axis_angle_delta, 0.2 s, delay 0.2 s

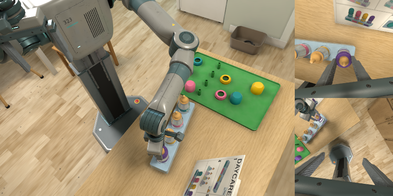R 338 -218 545, 0 1 -100, -50 -87 -1, 128. L 655 -77 136, -1 0 -100, 64 -77 -1, 50. Base. Camera 946 -227 998, -51 26 -82, 63 76 -14

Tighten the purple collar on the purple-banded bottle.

right position: 0.0 0.0 0.0; rotation: -1.00 -0.04 0.04 0.1
left position: -0.1 0.0 -0.6; rotation: 0.00 0.00 -1.00 42.9; gripper: 4.0
base: 0.0 0.0 0.0
